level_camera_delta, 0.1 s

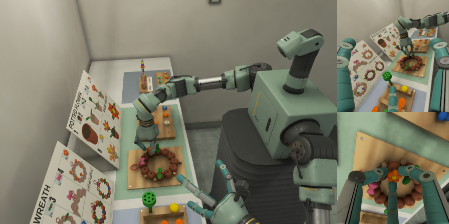R -97 814 745, 0 100 0, 100 0 -5, 23, tips 0 -18 146, 17 10 146, -18 10 146. L 72 578 401, -59 7 80, 77 -23 59, 142, tips 0 82 147, 71 -41 147, -71 -41 147. Base. Camera 871, -1 63 77, 100 1 0

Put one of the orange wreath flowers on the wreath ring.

R500494500500500500501t500499500i501500500m499500500 L500500500500500500500 B500500500
